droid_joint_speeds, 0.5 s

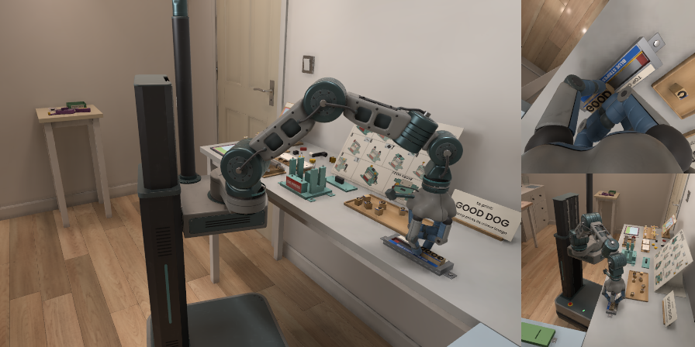R joints 89 -57 39 76 0 64 -47, 460 -414 36, 1 0 -100, 96 27 0, 18, tips 0 -19 157, -23 0 94, 0 18 158, 16 0 122. Torso joints 497. Base. Camera -178 -1048 528, 28 89 -36, 96 -29 2

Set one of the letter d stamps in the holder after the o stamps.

[0.00, 0.00, 0.00, 0.00, 0.00, 0.00, 0.00, 0.81, 0.000, -0.017, 0.001, 0.000, 0.000, 0.000, 0.000, 0.021, 0.004, 0.000, 0.000, 0.000, 0.000, 0.000, 0.000, 0.000]
